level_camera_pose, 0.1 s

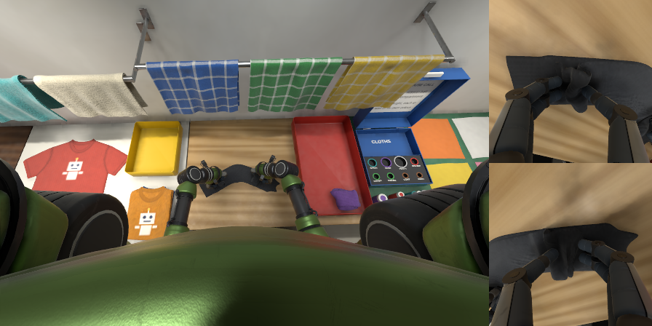R 84 933 285, -7 100 4, 90 8 -42, 30, tips 0 -27 146, 12 20 147, -12 20 146. L -135 934 264, 7 100 4, 86 -8 50, 29, tips 0 26 146, 12 -21 146, -12 -20 146. Base. Head 0 69. Camera 956, 0 93 36, 100 0 0
R521733321493600504590508458030t500500500i500500500m500500500 L466733316507600504586492550029t500500500i500500500m500500500 B500500500 E500500

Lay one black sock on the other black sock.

R522733320492600504590509458037t500499500i500506500m500506500 L465733315508600504586491550039t500501500i500489500m500490500 E501499
